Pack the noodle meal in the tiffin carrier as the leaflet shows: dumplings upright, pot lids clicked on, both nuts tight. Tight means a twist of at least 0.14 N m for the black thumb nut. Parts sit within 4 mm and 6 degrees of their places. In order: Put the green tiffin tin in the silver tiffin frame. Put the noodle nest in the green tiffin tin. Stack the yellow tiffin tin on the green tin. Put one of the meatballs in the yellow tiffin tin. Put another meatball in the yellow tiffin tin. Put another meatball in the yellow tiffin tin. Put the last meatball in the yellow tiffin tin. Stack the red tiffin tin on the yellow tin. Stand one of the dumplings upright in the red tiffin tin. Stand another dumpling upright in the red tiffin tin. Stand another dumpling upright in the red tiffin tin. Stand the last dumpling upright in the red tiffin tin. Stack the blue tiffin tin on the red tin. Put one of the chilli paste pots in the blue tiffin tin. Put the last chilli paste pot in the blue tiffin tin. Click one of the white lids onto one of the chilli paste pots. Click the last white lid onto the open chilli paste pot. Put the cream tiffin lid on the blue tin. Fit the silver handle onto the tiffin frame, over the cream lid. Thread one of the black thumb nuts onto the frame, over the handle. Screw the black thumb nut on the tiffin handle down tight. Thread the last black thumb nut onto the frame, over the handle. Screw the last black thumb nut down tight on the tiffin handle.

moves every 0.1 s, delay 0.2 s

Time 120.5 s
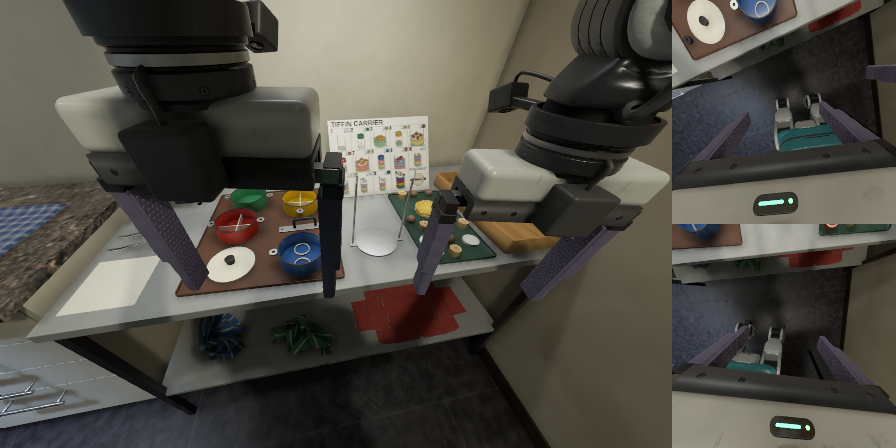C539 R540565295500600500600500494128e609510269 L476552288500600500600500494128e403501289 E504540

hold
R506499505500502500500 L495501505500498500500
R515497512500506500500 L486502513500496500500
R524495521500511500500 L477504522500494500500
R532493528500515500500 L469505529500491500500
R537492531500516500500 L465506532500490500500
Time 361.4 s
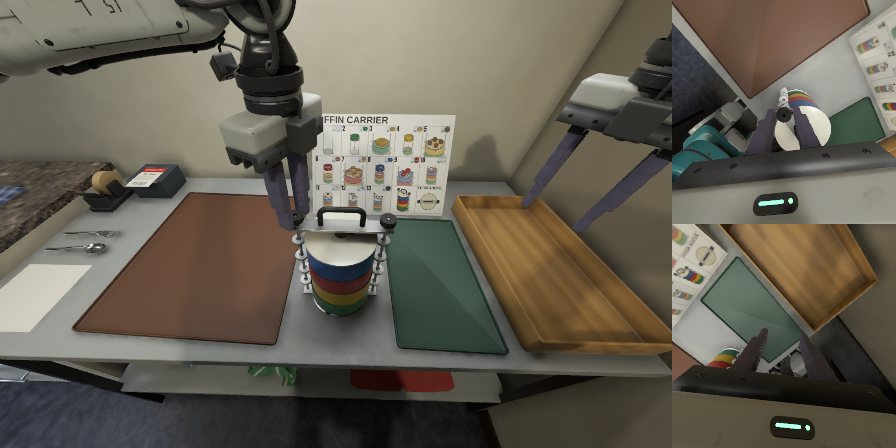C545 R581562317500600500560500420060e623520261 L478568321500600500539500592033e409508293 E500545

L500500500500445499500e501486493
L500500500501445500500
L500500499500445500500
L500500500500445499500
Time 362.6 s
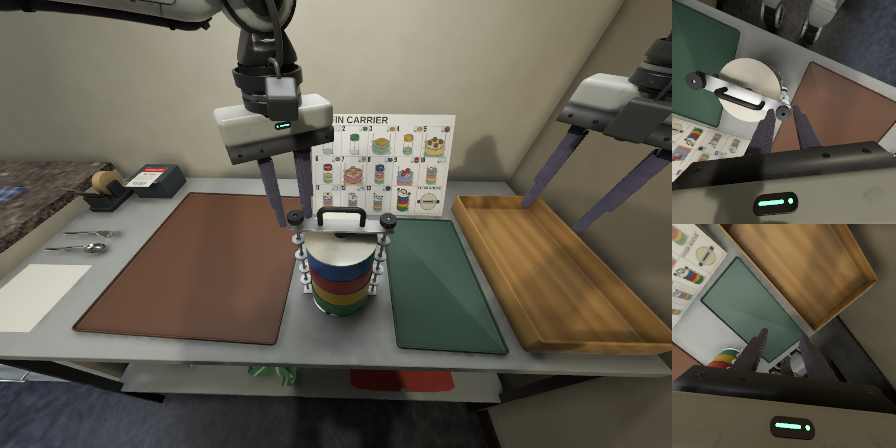C545 R581562317500600500560500420060e623520261 L478567321500600500417500445033e413491284 E500545

L501500500500445500500
L500499500500446500500
L499499500500453500500
L500500500500460500500e512488490
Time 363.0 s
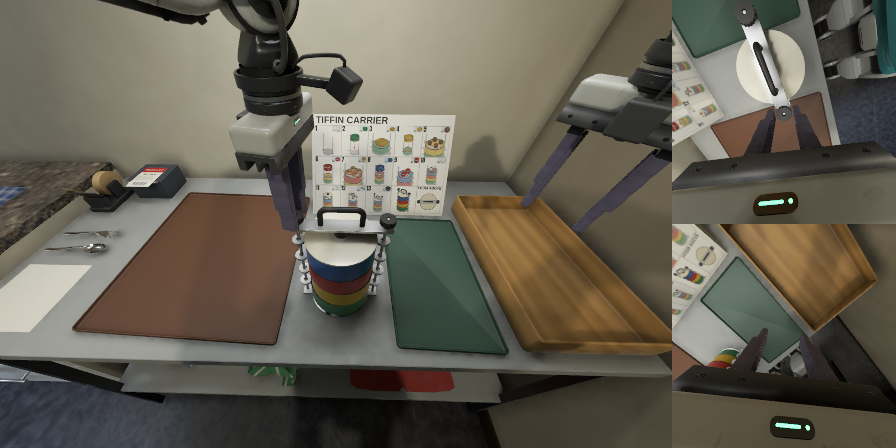C545 R581562317500600500560500420060e623520261 L478567321500600500487500401033e417485280 E500545

L500501499499466500500e521482484
L500500500500480500500
Le507494493
L500500500500499500500
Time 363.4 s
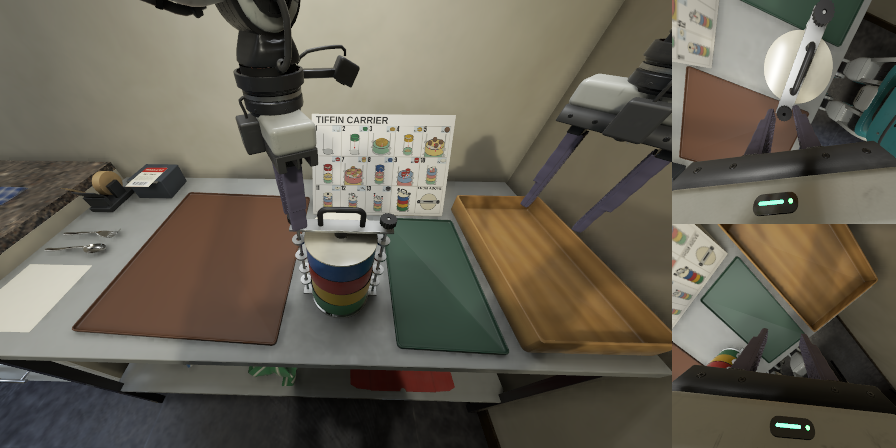C545 R581562317500600500560500420060e623520261 L478568321500600500550500413033e424478274 E500545

hold
hold
L500500500500501500489
hold
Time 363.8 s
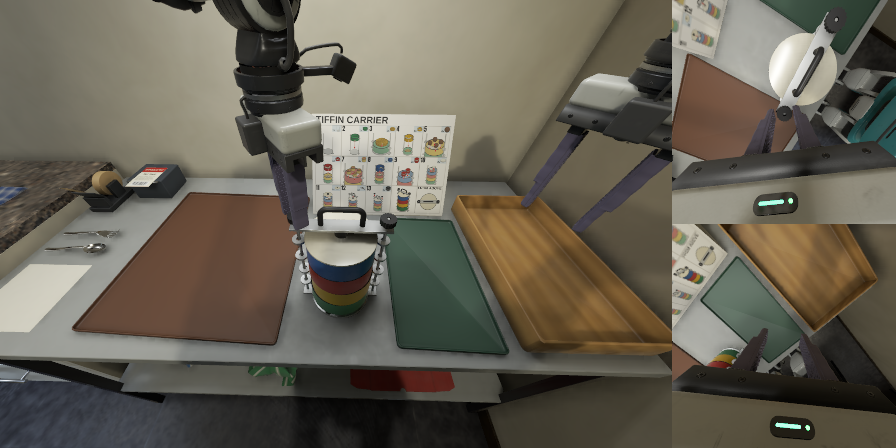C545 R581562317500600500560500420060e623520261 L478567321500600500555500416033e426476272 E500545

hold
hold
L499500500500504500500
L499500500500524500495
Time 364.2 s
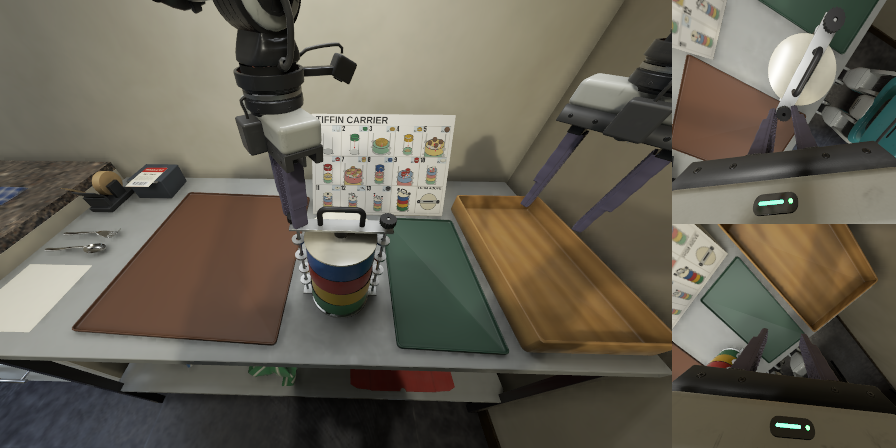C545 R581562317500600500560500420060e623520261 L478567321500600500554500416026e426476272 E500545

L500500500500545500500
L500500500500553500500
L500500500500555500500
L499500500500556500500
